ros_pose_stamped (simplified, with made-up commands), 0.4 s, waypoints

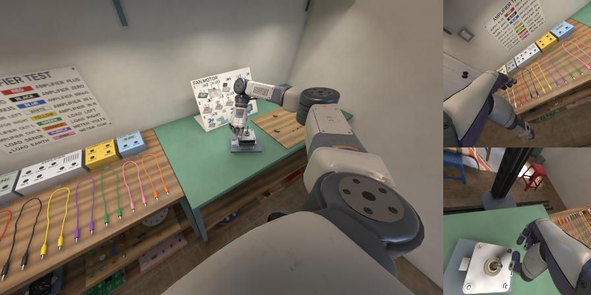R 508 -455 112, 1 -10 -99, -59 80 -9, 6, tips 17 32 106, 18 63 108, 6 43 74, -10 41 66, -22 39 59. L 380 400 386, 0 0 -100, -100 0 0, 96, tips 15 12 123, 21 -106 124, 4 -106 125, -13 -107 122, -28 -104 102. Base. Camera 115 -47 612, 55 -40 -73, -59 -81 0
right_pose: {position: {x: 0.5084, y: -0.4555, z: 0.1122}, orientation: {x: 0.313, y: -0.948, z: 0.051, w: 0.009}}
right_gripper: {position: 0.0060}
right_thumb: {thumb_x: 0.0172, thumb_y: 0.0321, thumb_z: 0.1060}
right_index: {index_x: 0.0178, index_y: 0.0629, index_z: 0.1081}
right_middle: {middle_x: 0.0061, middle_y: 0.0432, middle_z: 0.0737}
right_ring: {ring_x: -0.0098, ring_y: 0.0406, ring_z: 0.0660}
right_little: {little_x: -0.0217, little_y: 0.0392, little_z: 0.0591}
left_pose: {position: {x: 0.3805, y: 0.4002, z: 0.3858}, orientation: {x: 0.707, y: -0.707, z: 0.000, w: 0.000}}
left_gripper: {position: 0.0960}
left_thumb: {thumb_x: 0.0151, thumb_y: 0.0120, thumb_z: 0.1231}
left_index: {index_x: 0.0211, index_y: -0.1057, index_z: 0.1242}
left_middle: {middle_x: 0.0040, middle_y: -0.1062, middle_z: 0.1253}
left_ring: {ring_x: -0.0125, ring_y: -0.1069, ring_z: 0.1215}
left_little: {little_x: -0.0281, little_y: -0.1044, little_z: 0.1022}
base: {forward: 0.0000, left: 0.0000, turn_left: 0.000}

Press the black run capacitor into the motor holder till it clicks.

right_pose: {position: {x: 0.5086, y: -0.4552, z: 0.2514}, orientation: {x: 0.313, y: -0.948, z: 0.051, w: 0.009}}
right_gripper: {position: 0.0061}
right_thumb: {thumb_x: 0.0171, thumb_y: 0.0320, thumb_z: 0.1060}
right_index: {index_x: 0.0180, index_y: 0.0626, index_z: 0.1072}
right_middle: {middle_x: 0.0058, middle_y: 0.0436, middle_z: 0.0739}
right_ring: {ring_x: -0.0098, ring_y: 0.0406, ring_z: 0.0662}
right_little: {little_x: -0.0215, little_y: 0.0392, little_z: 0.0591}
base: {forward: 0.0000, left: -0.0001, turn_left: 0.000}
